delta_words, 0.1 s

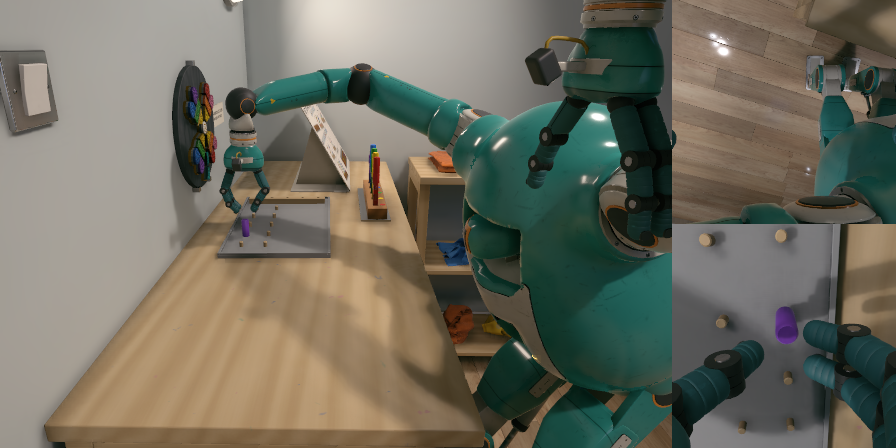R -214 355 1072, -4 100 1, -100 -4 -2, 23, tips 0 -21 145, 12 19 147, -12 19 147. L 237 132 433, 0 100 0, -25 0 97, 126, tips 0 75 145, 12 -74 147, -12 -74 147. Base. Camera 441, 0 35 94, 100 0 0

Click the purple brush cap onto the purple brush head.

R down 11 tipaway 0 open 1t500499500i500500500m500500500 L right 0 B500500500
